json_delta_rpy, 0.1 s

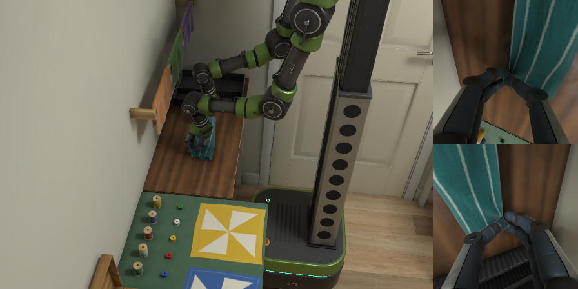R 492 -89 39, 34 0 -94, 94 1 34, 0, tips 0 -5 147, 12 6 147, -12 5 148. L 491 116 39, 34 0 -94, -94 0 -34, 0, tips 0 4 146, 12 -5 147, -12 -5 148. Base. Camera 181 1669 1506, 10 -73 -68, -99 -13 0

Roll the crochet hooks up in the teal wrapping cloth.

{}
